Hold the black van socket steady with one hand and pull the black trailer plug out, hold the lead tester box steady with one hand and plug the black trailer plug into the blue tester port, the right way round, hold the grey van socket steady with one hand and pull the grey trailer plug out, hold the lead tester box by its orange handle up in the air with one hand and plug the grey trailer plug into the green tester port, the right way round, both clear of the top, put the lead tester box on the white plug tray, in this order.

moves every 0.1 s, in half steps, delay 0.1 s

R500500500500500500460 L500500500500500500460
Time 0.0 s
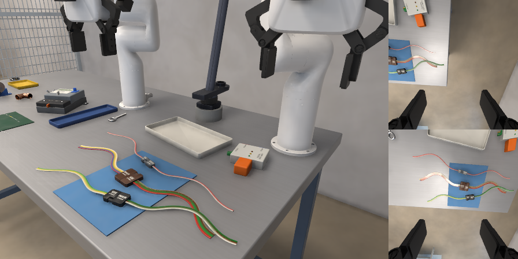C523 R451518389500600500582500442089e439452495 L537520334500600500582500443089e564449438

R499502498499502498500 L496502501500502500500
R499506496499506496500 L490506503501506502500
R498516494496512493500 L479516508501512502500
R499526490495520489500 L470524512501520504500
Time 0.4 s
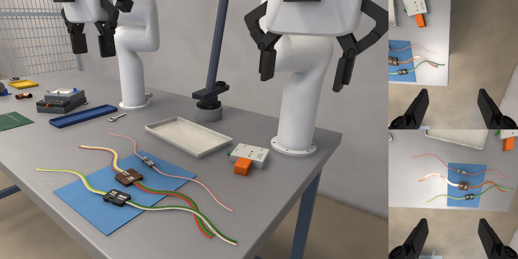C523 R451520388503600499579497439077e439452495 L535521335499600500579501439075e564449438

R500532485494528485500 L457532516502528506500
R502538483495534481500 L449538518502534508500
R501544481494536477500 L441540520502536508500
R499544482494536477500 L443542520502536508500
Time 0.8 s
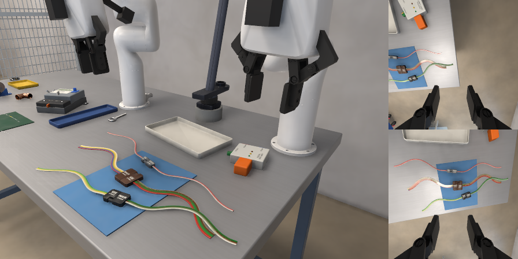C523 R451526385513599494565487425049e438452495 L526527338496600502566505425049e565449437

R501542481496536476500 L443540520501536510500
R503542481497536474500 L444544522501536510500
R499544480499534473500 L443542520501536510500
R497542480499534473500 L444542522500536508500
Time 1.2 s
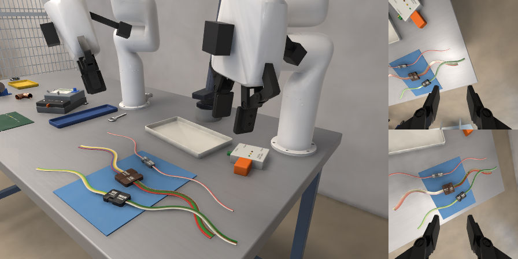C523 R451536381529595486537476411049e436453493 L513537343490599506540509409049e566448431

R501542481501534473500 L443542520499536511500
R501544481503534472500 L440540523497536511500
R501544481503534472500 L445542519497536511500
R503544481505532472500 L441542520497536511500
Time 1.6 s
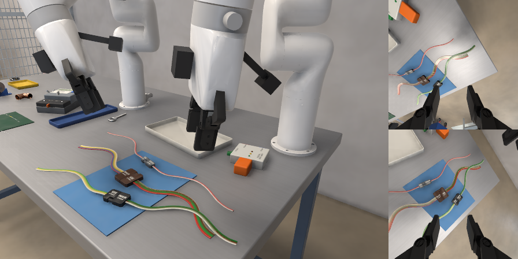C523 R451545377543588479509473404049e434455488 L500546347484598508514510402049e566448425

R501540481507532471500 L445542519497534511500
R501542481509530471500 L442540522497536511500
R501542481509530471500 L443542520497536511500
R500542479509528471500 L443542518495534512500
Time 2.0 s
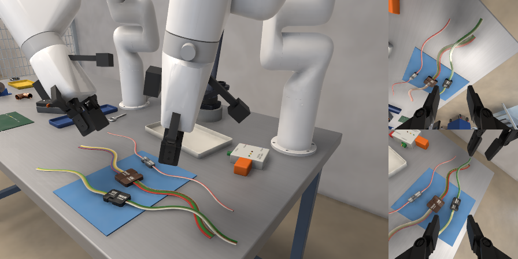C523 R451554373555579474483480404049e431458482 L489555351480597511488509401049e564449416

R499540480508528469500 L441540520495534514500
R501544481510526468500 L444542522495534514500
R507544481511524472500 L447544519495530512500
R512548482510518476500 L450548520494524510500
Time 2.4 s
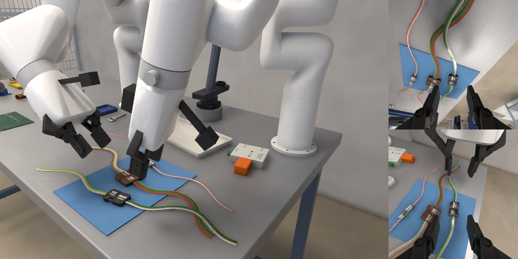C523 R451562369564570469464492407049e427462477 L478562355475596513466504406049e563450407

R518548483506512484500 L455548519496518507500
R517548485504508491500 L463548516497510505500
R520534488501504496500 L475536509e487518462
R515526494 L486524508
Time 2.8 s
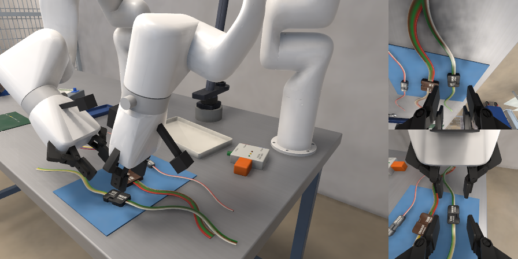C523 R455571366569565466456500410049e424469470 L470572358472595514456500410049e559455397

R509512495 L494512502
L496506501
L499502498500500500500
hold
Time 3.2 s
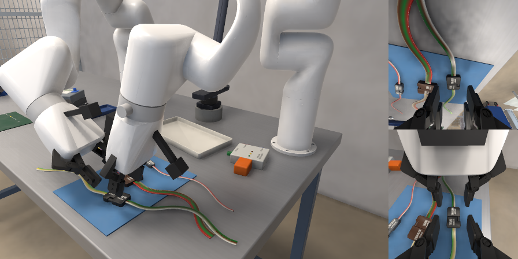C523 R457574365569564466456500410049e424471468 L468575359472595514456500410049e558457393

hold
R500502500 L501502502
R503512497 L499512502
R507526496 L495526504
R511536495 L494538502
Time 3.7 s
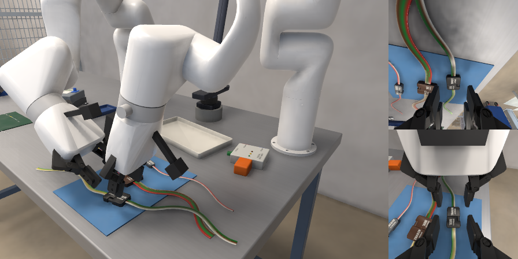C523 R457575365568565466455500410049e424471467 L468575359472595514456500410049e557457393

R509538495 L494538502
R503530497e504518484 L496530501
R502520499 L497518503
R499506498498500501500 L499506498
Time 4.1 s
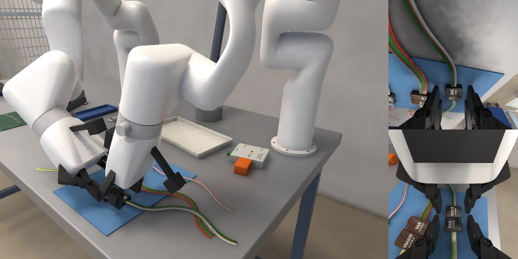C523 R458582364569565467456501410049e424476464 L467583360472595514456501410049e554460388

hold
hold
R499498498500500500460 L500500500499500498460
R500498500500500500460 L500500500499500498460
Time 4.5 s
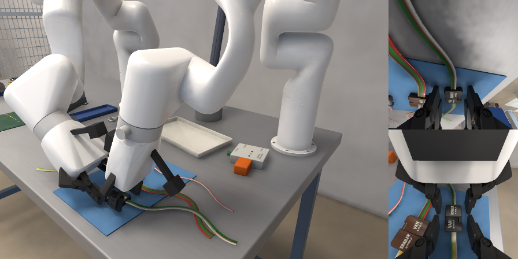C523 R458583364569564466456500410049e424476463 L467584360472595514456500410049e554461388

R500500500500500500460 L500500500500500500460
R500500500500500500460 L501500498500500500460
R500500500500500500461 L500500500500500500460
hold
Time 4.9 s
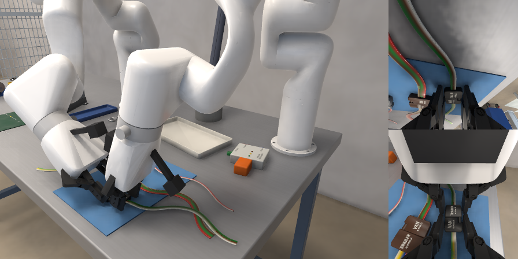C523 R458583364569564466456500410033e424476463 L467584359473595514456500410033e554461388

hold
hold
hold
R498498499 L502498499500496500500
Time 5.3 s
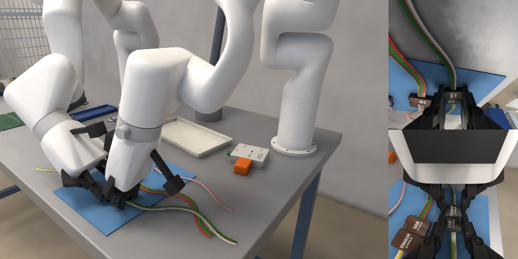C523 R458583364569564466456500410032e424476463 L467584360473595514456500410032e554461388

R494496500 L506494498500490500500
R492494500501502502500 L507494496500488500500
R488496501 L509494495499488498500
R484496502 L511494495499486498500
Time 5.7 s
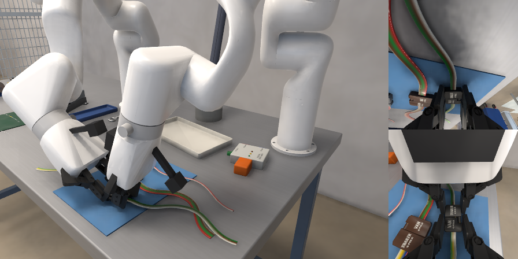C523 R458582364569565467457500410032e425476464 L467583360472595512460500408032e554459390

R480496501501504502500 L512494492498488499500
L511498489499502498500
R480502501 L510500485499518496500
L510502485499528498500
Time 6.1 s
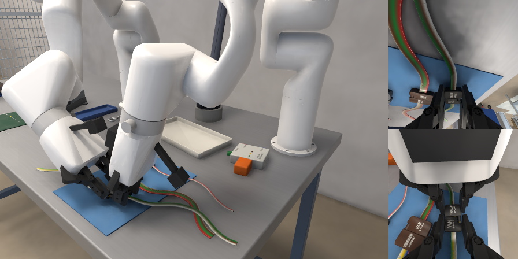C523 R458581364569564466456500410032e424475464 L468582360472595511463500407032e554459391

L508502485499526498500
L512502491499506498500
L515502494499484496500
L518502497499470498500
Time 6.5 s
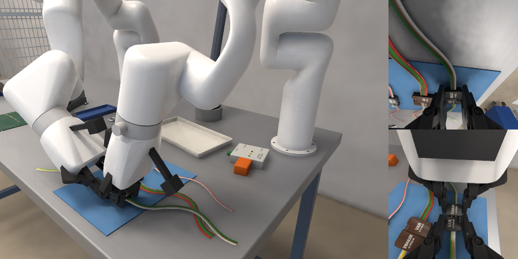C523 R458581364569564466456500410032e424475464 L467582359474595515450500414032e555460388

L517502495499470498500
L514502492499490498500
L513502486499514496500
L512502484501528496500
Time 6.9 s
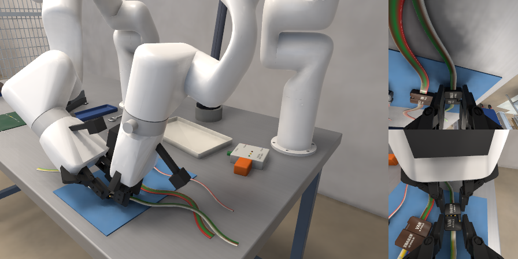C523 R458581364569564466456500410032e424475464 L468582359472595512461500408032e555459390

L510502485499526498500e511510478
L513502488499506498500
L517502493499484498500
L519502495499472498500
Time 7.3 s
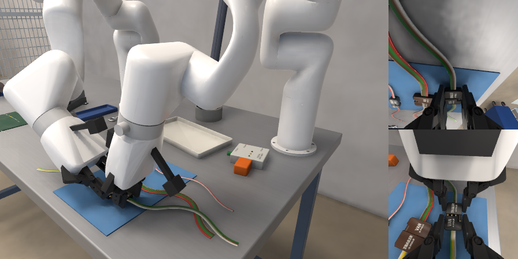C523 R459581364569564466456500410032e424475464 L468582358473595515450500414032e556460388

L519502493499470498500
L518502491499486496500
L515502488499504496500
L514502484499512496500
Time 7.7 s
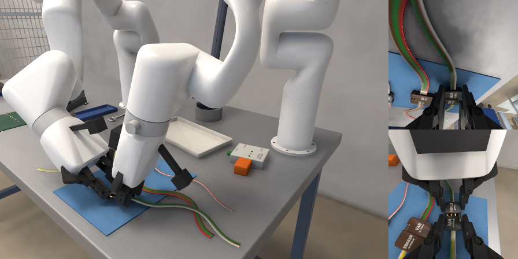C523 R459581364569564466456500410032e424475464 L469582359471595511463500407032e556458391

L515502486499514498500
hold
hold
L499500498
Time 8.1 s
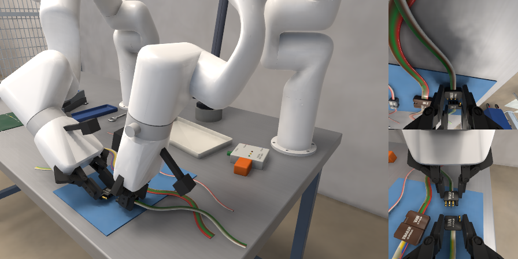C523 R455581364568565466455500411032e424475464 L471582357473595513455500411032e557459389

hold
R498500501
hold
L502496499
R504502499 L504490499
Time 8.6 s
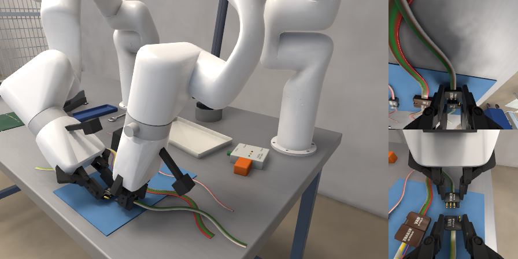C523 R456581364568565466455500411032e424475464 L471582357473595513455500411032e556459389

R508504500 L508478498
R512506499499498498500 L515466496
R512506499499498498510 L529460494502500501500
R508506498 L548462493502502501500
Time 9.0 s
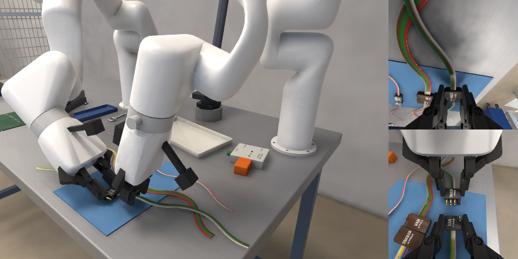C523 R457582364568565466456500410032e424476464 L474576356473595513455499411032e560455395

R506502498 L571472493502506501500
L590480494500508500500
R500496500 L606488494502510499500
R498490501 L610488495502512499500
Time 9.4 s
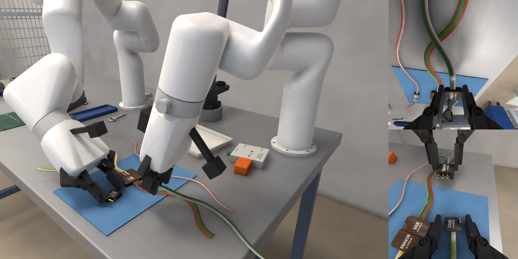C523 R458583364569564466456500410042e424476463 L490571355473595514452499412032e565450407

R497476503500500500516 L612488494501512498500
R493456506 L612490494499510498500
R498446509506504500500 L612488494500510500500
R514450515517510502500 L612488494502510499500
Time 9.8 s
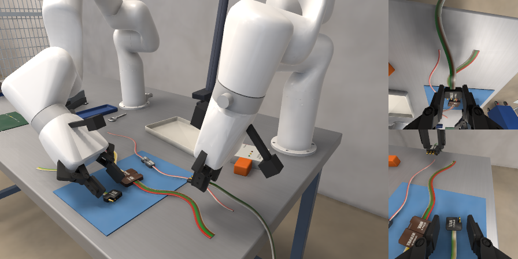C523 R457576364568565466455500410057e425471467 L513569354474595516445499417032e565448422

R539468520528516503500 L612488492502512499500
R557484520535522505500 L612490494501512498500
R564498522539526506500 L602490495501510498500
R573500524539528508500 L588490495501508498500e495502514
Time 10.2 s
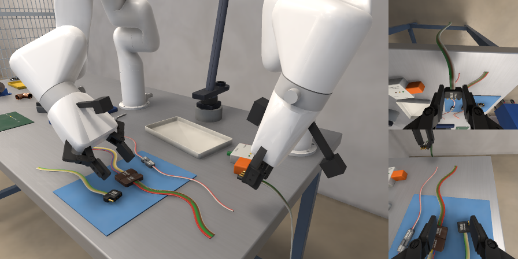C523 R466570368563573472444517419058e433466471 L536566353476595519438500421032e566448428

R570500522539530508500 L561494496500506500500
R571500524538532510500 L532496497
R569502525538532510500
R572498522536534511500 L503500497
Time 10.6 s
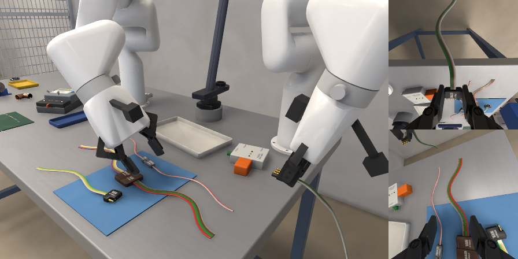C523 R478571373554582480429532437058e441465473 L546565353476595520436499423032e565448429

R568502523535534513500
R573500524533534516500
R572498522531536516500
R569502525531538516500
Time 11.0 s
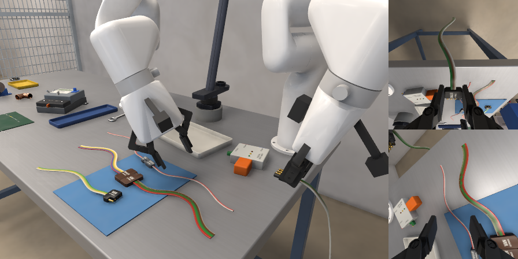C523 R493570378543590490414537465058e451465474 L547565352476595520436500423032e565448429

R569502525530538517500
R570498522528538517500
R570500522526538520500
R570500522524538520500
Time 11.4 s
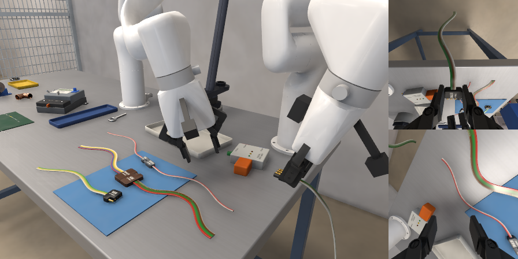C523 R509571383529596501404529501058e463469474 L547565352476595520436500423032e565448429

R571500524523538523500e558532499
R568498523521540523500
R566502521518536522500
R552508517515532519500
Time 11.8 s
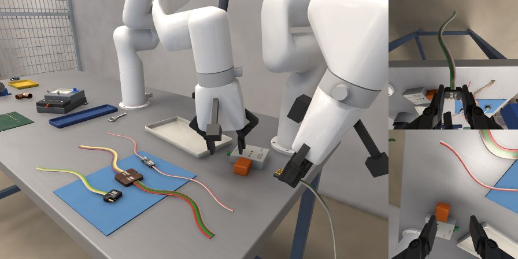C523 R524570388515598510406511531058e474476473 L547565352476595520436500423032e565448429

R537514515512522513500
R523512508506512507500
R508510500
R502506499501502502500
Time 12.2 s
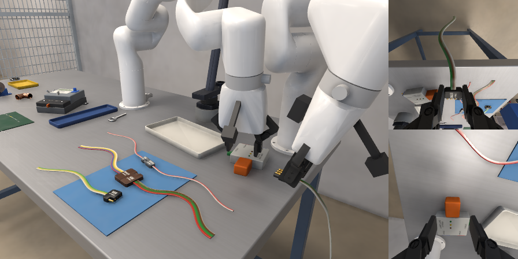C523 R531573391508598515410501544058e478481472 L547565352476595520436500423032e565448429

R500502500
hold
hold
hold
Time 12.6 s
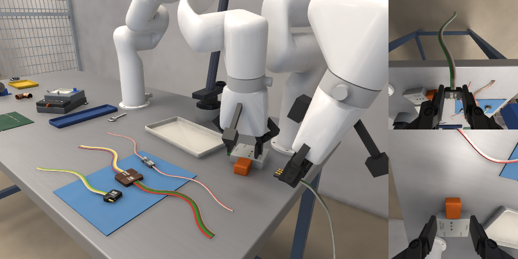C523 R531573390508599515411500545058e478482472 L547565352476595520436500423032e565448429

hold
hold
hold
R503508503500500500490
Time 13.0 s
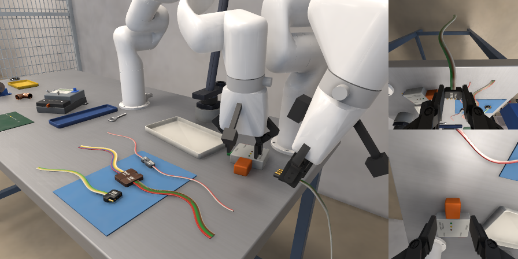C523 R531573390508599515411500545058e478482472 L547565352476595520436500423032e565448429

R504518505
R507532509
R504538507
R504538505
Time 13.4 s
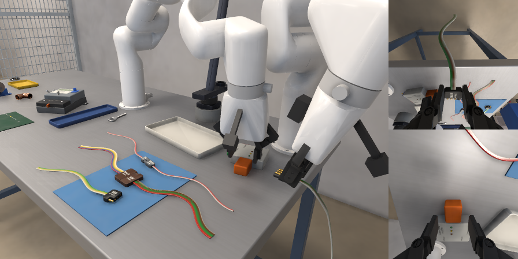C523 R531578391508599515411500545050e479483471 L547565352476595520436500423032e565448429

R502532501499500498500
R502522499
R498514501500500500460
R500502500500500500460
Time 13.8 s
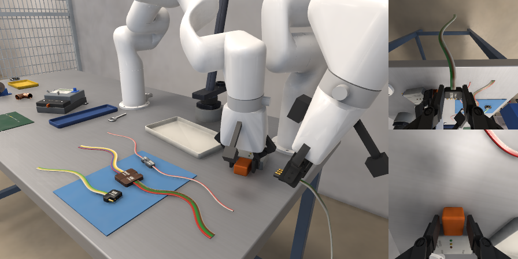C523 R532584392508598516411500545048e480485470 L547565352476595520436500423032e565448429

R500500500500500500460
hold
R500500500500500500460
R500500500500500500463
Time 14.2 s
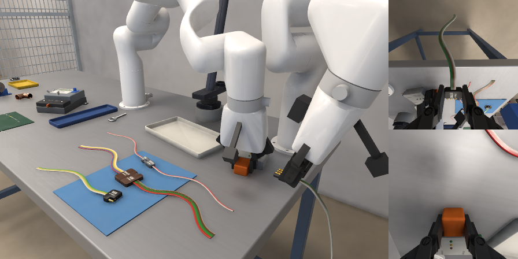C523 R532584392508598515411500545034e480485470 L547565352476595520436500423032e565448429

hold
hold
R500498500
R500494500500502500500 L501500502
